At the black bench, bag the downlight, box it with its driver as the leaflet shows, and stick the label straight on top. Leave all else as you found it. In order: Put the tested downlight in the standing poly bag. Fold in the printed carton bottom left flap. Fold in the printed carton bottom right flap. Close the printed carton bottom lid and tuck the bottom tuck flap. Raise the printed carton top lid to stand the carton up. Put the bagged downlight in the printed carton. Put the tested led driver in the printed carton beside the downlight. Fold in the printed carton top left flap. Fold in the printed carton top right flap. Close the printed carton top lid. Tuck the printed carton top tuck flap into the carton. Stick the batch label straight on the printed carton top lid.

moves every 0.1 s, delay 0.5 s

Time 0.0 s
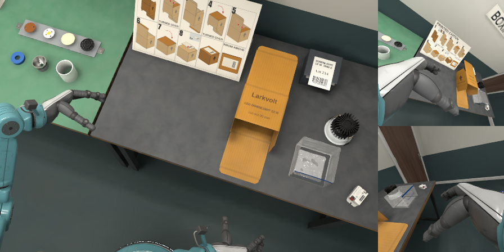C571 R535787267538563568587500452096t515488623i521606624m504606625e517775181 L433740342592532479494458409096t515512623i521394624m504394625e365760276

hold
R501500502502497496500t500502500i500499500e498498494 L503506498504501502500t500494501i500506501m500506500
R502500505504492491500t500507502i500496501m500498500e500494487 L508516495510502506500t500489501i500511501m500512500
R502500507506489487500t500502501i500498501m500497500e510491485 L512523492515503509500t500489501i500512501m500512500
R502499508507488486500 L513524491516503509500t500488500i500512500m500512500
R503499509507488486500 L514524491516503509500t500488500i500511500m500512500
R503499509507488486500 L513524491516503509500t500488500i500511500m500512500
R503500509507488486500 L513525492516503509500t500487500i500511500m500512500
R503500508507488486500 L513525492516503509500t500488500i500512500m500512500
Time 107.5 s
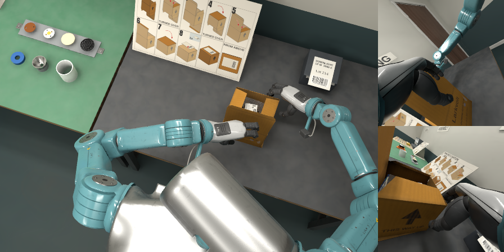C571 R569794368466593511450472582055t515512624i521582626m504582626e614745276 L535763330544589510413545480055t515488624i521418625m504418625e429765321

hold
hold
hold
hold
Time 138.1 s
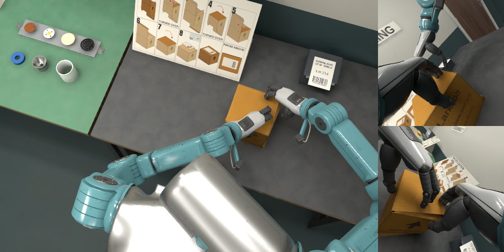C571 R566781362487598516440479577061t515509624i521585625m504585625e622734274 L551785347532591526428541444070t515496625i521411625m504411626e451776307

hold
R504500508500502502500
R509500517499505504500
R511505520499505506500
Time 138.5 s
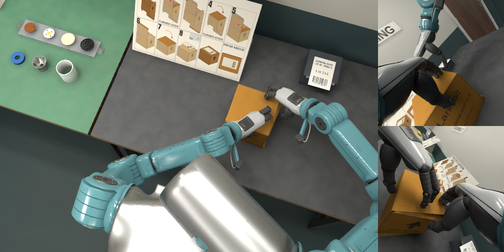C571 R566781362487598516440479577061t515509624i521585625m504585625e622734274 L551785347532591526428541444070t515496625i521411625m504411626e451776307

R509512517499504507500
R504519510499502507500 Lm501505501
R499522503500501505500
R496517499 L501508500
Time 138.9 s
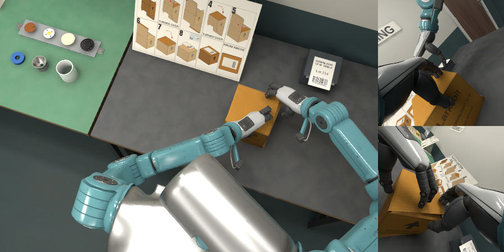C571 R567781365485598516443478579061t515509624i521585625m504585625e621734275 L551785347532591526428541444070t515496625i521411625m504410625e451776307

R495507500500500501500 L502507500
R495502501 L503507499
R496501502 L504507499
R496500502e500497503 L505508498
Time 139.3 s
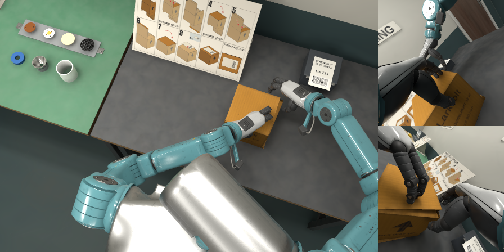C571 R569787369477596516448474581061t515509624i521585625m504585625e617739277 L551785347532591526428541443070t515496625i521411625m504410625e451776307

R496500502 L506508497t500499500m501503502
R497501502 Lm501502502
Rt503504500
hold
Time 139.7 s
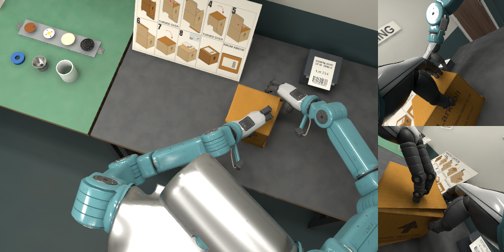C571 R567789369476596516448474581063t514507624i521585625m504585625e617740277 L551785347531591526429541443070t515496625i521411625m504412625e452776307

Rt504506500 Lt500499500m502501502
Lm502501501
Rt505507501
Rt505507501 Lm503500501
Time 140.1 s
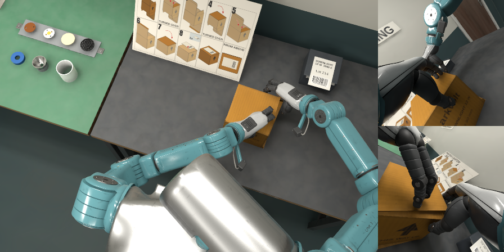C571 R566789370476596516448474581065t513505624i521585625m504585625e617739278 L553785347531591526429541443070t515496624i521411625m503412625e453776307

Rt505508501
Rt506509501
Lm502500501
Rt506509500
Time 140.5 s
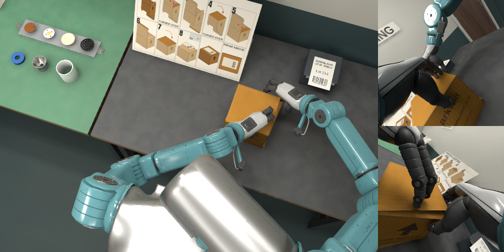C571 R566789370476596516448474581065t513505624i521585625m504585625e617739278 L553785347531591526429541443070t515496624i521411625m503412625e453776307

Rt506509500
Rt506510500
hold
Rt506510500 Lm501501501
hold
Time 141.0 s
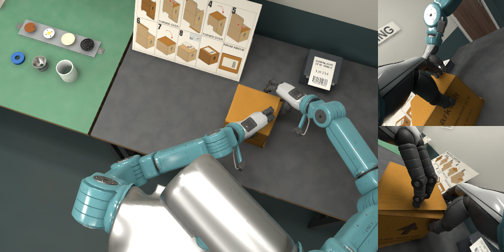C571 R566789369476596515448474581064t514506625i521585625m504585625e617739278 L553785347531591526429541443070t515496624i521411625m505411625e453776307

hold
Rt506511500
hold
hold
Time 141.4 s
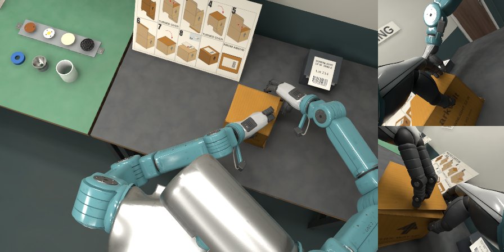C571 R566789369477596515447474581063t514507624i521585625m504585625e617739278 L553785346531591526429541443070t515496624i521411625m505410625e453776307

hold
hold
Rt507511499 Lm500502502
hold
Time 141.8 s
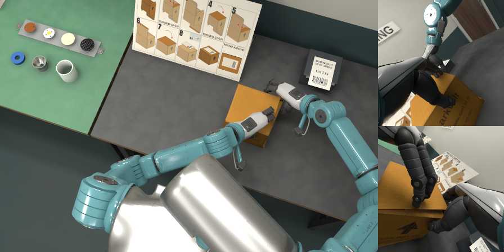C571 R566789369477596515447474581063t515507624i521585625m504585625e617739278 L553785346531591526429541443070t515496624i521411625m505410625e453776307

hold
Lm501502501
Rt506508500
hold
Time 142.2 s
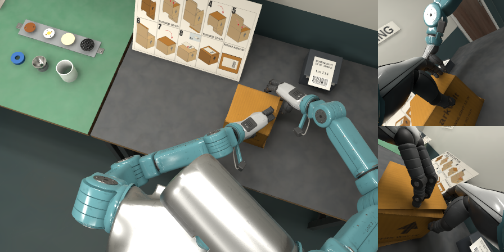C571 R567789369477596515447474581062t515508624i521585625m504585625e617739278 L553785347531591526429541443070t515496624i521411625m505410625e453776307

Rt506507500
Lm502503501
hold
Rt506507501
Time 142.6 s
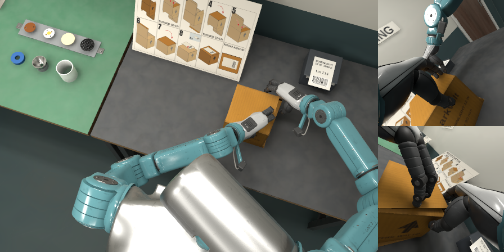C571 R567790370477596515447474581060t515510624i521585625m504585625e617739278 L553785347532591526429541443070t515496624i521411625m503410626e453776307

Rt506506501
Lm502503500
hold
Rt506506500
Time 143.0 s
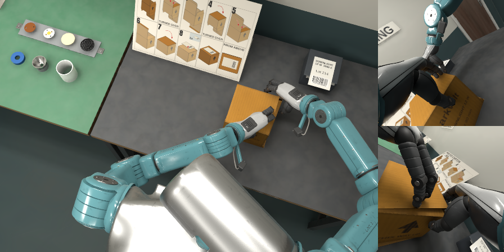C571 R566790370476596516448474581060t515510624i521585625m504585625e617739278 L553785347531591526429541443070t515496624i521411625m504410626e453776307

Lm501504501
hold
hold
Rt506505500
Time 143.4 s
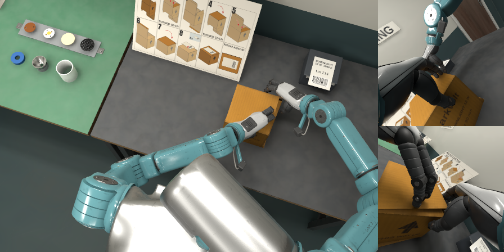C571 R566789370476596516448474581061t515509625i521585625m504585625e617739278 L553785347531591526429541443070t515496624i521411625m504410625e453776307

Rt506505499 Lm501505501
hold
hold
hold
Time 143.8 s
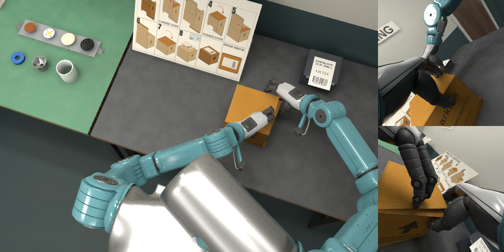C571 R566789370476596516448474581061t515509625i521585625m504585625e617739278 L553785347531591526429540443071t515496624i521411625m504410625e453776307

Rt506505500
hold
hold
hold
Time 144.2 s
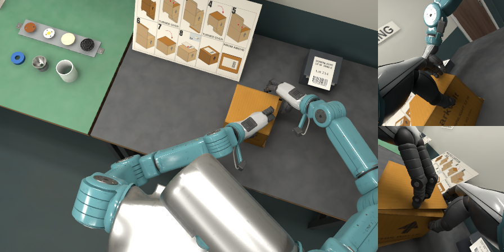C571 R566789370476596516448474581061t515509624i521585625m504585625e617739278 L553785347531591526428541443070t515496624i521411625m504410625e453776307

Lm501506502
Rt506504501
hold
hold
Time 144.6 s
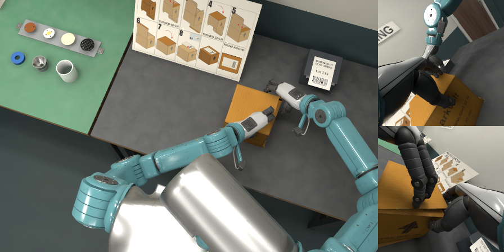C571 R566789370476596516448474581061t515509624i521585625m504585625e617739278 L553785347531591526428541443070t515496624i521411625m504410625e453776307

hold
Lm502505500
hold
hold
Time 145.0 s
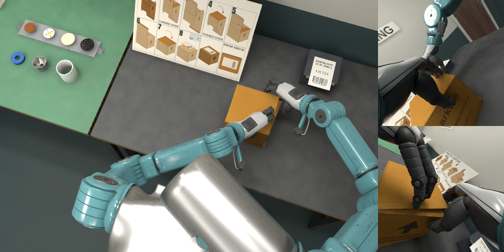C571 R566789370476596516448474581062t515508624i521585625m504585625e616739278 L553785347532591526429541443070t515496624i521411625m504410626e453776307

Lm501505500
hold
hold
hold
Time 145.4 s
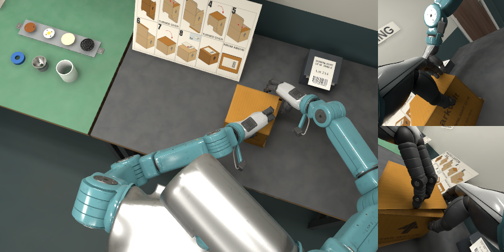C571 R566789370476596516448474581062t515508625i521585625m504585625e616739278 L553785347532591526429541443070t515496624i521411625m504411626e453776307

Rt505505500
hold
Lm501506501
hold
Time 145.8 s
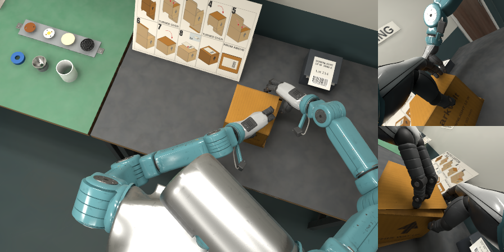C571 R566789370476596516448474581062t515508625i521585625m504585625e616739278 L553785347531591526429541443070t515496624i521411625m504410625e453776307

hold
hold
Rt505504499
Lt499500500
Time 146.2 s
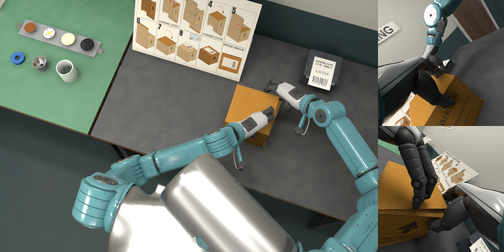C571 R566789370476596516448474581062t515508625i521585625m504585625e616739278 L553785347531591526428541443070t515496624i521411625m504410625e453776307

Lt499500499
hold
hold
Rt505505501
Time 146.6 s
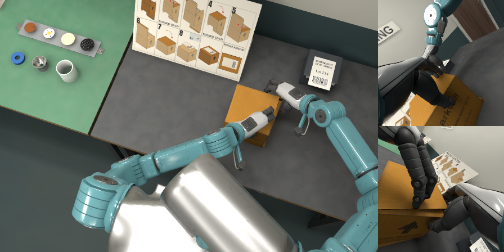C571 R566789370476596516448474581062t515508625i521585625m504585625e616739278 L553785347531591526428541443070t515496624i521411625m504410625e453776307

hold
Lt500499501
hold
hold
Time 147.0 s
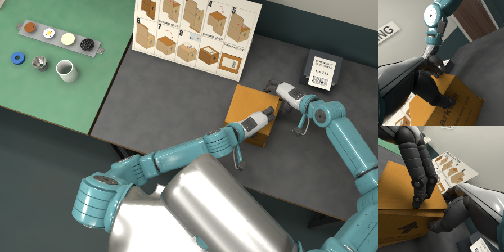C571 R566789370476596516448474581062t515508624i521585625m504585625e616739278 L553785347532591526428541443070t515496624i521411625m504410625e453776307

hold
hold
hold
hold
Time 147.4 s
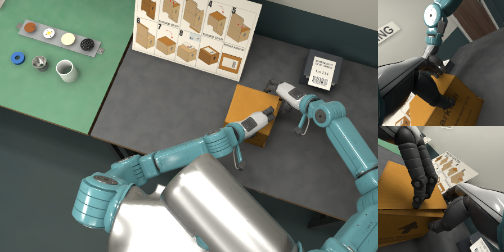C571 R566789370476596516448474581062t515508624i521585625m504585625e616739278 L553785347532591526429541443071t515496624i521411625m504410625e453776307

Rt505504500
Lm501506500
hold
hold
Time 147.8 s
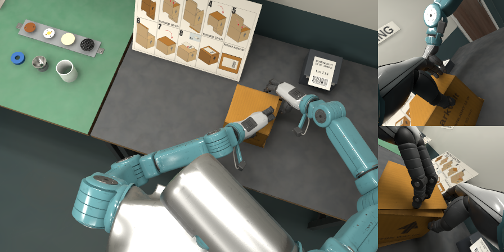C571 R566789370476596516448474581062t515508624i521585625m504585625e616739278 L553785347531591526428541443070t515496624i521411625m504410625e453776307

hold
hold
hold
Lm501507501
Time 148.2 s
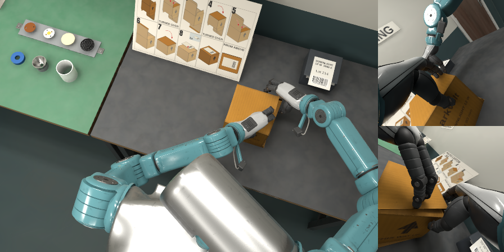C571 R566789370476596516448474581062t515508624i521585625m504585625e616739278 L553785347531591526428541443070t515496624i521411625m504410625e453776307

hold
hold
Rt504505500 Lt500499500
hold
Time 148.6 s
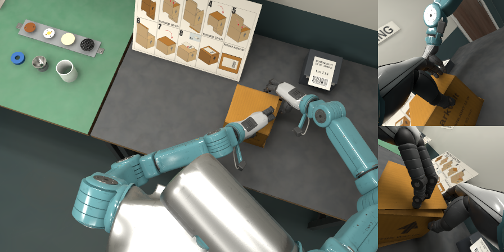C571 R566789370476596516448474581062t515508624i521585625m504585625e616739278 L553785347531591526428540443070t515496624i521411625m504410625e453776307

hold
hold
hold
Rt505504500
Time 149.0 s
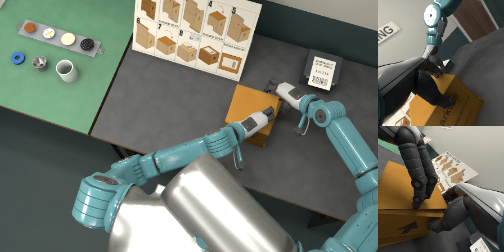C571 R566789370476596516448474581062t515508624i521585625m504585625e616739278 L553785347531591526428541443070t515496624i521411625m504411625e453776307

hold
hold
hold
hold
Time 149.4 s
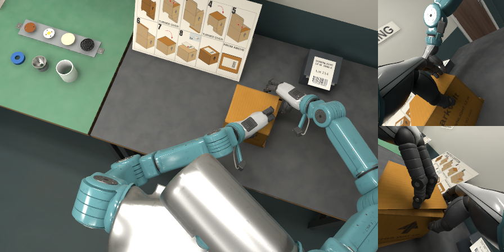C571 R566789370476596516448474581062t515508624i521585625m504585625e616739278 L553785347532591526428541443070t515496624i521411625m504411625e453776307

hold
Lm500507501
hold
hold
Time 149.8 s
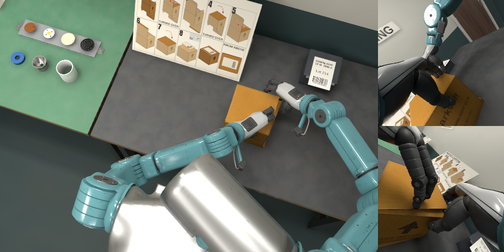C571 R566789370476596516448474581062t515508624i521585625m504585625e616739278 L553785347532591526428541443070t515496624i521411625m504411625e453776307

Rt505504501
hold
Lm501506500
hold
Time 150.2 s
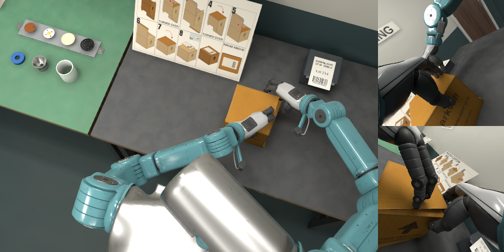C571 R566789370476596516448474581062t515508624i521585625m504585625e616739278 L553785347532591526428541443070t515496624i521411625m504411625e453776307

hold
L496504499498502502500m502506500
Rt505505500 L490499499498505502500
L481497503497506503500t500499500
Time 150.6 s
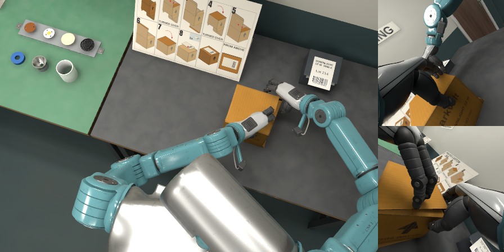C571 R566789370476596516448474581062t515508625i521585625m504585625e616739278 L553785347532591526428541443070t515496624i521411625m503411626e453776307

Rt501503499 L471496509496506505500
Rt497498499 L465496512495507506500
Rt496496500 L464496513495509507500t500501500m499499500
Rt496496500 L469497515496511507500m499496500
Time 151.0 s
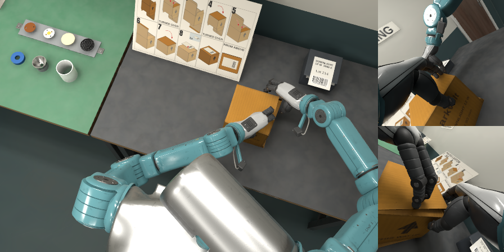C571 R566789370476596516448474581061t517509625i521585625m504585625e616739278 L552785346531592525427540444070t515496624i521411625m504411625e451776308

L475497518496513507500m499495500
L488497523497514506500m499496500
L503496528498515504500
L513496529499514502500
